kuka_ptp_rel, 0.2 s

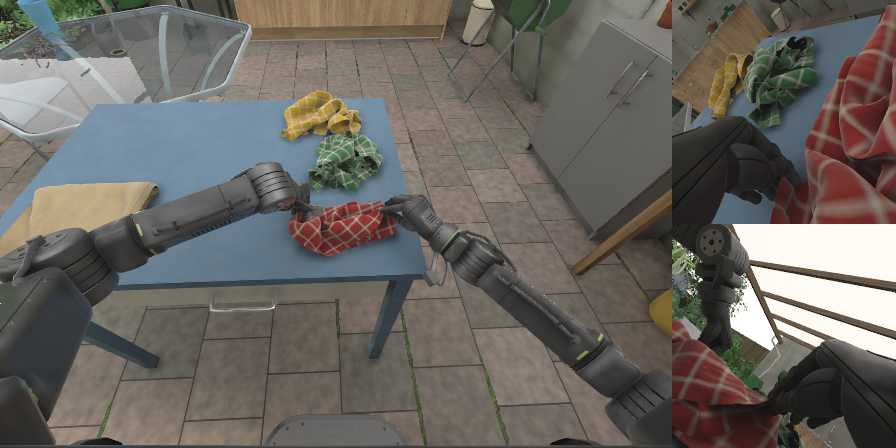R joints 15 43 -38 100 -8 14 50, 538 -108 858, 60 60 -53, 37 38 85, 0, tips 11 40 104, 19 43 106, 3 41 107, -11 39 102, -23 40 92. L joints 59 33 -75 98 34 -67 55, 566 77 816, 0 0 -100, -98 21 0, 0, tips 10 -56 96, 17 -36 103, 5 -29 100, -11 -38 102, -23 -40 92. Torso joints 678. Base. Head 0 52. Camera 129 0 1341, 61 0 -79, 0 -100 0

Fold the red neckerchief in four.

R: PTP_REL {A1 -0.15, A2 0.83, A3 0.15, A4 2.29, A5 0.21, A6 -2.90, A7 0.35}
L: PTP_REL {A1 0.41, A2 0.71, A3 0.46, A4 1.89, A5 -0.59, A6 -1.28, A7 0.93}
L: GRIP(0.4)
